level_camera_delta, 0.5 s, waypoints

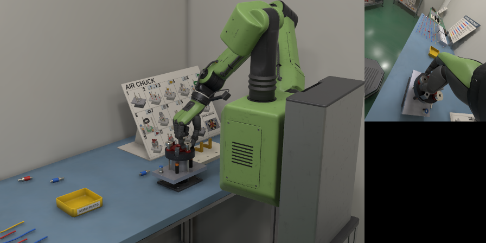R 16 629 1624, 1 100 -1, -84 0 -55, 10, tips 15 30 124, 15 65 126, 7 45 69, -10 42 61. Base. Camera 778, 0 32 95, 100 0 0

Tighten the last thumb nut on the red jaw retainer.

R500500500500500500498t484503500i516497500m500500499r500500500 B500500500
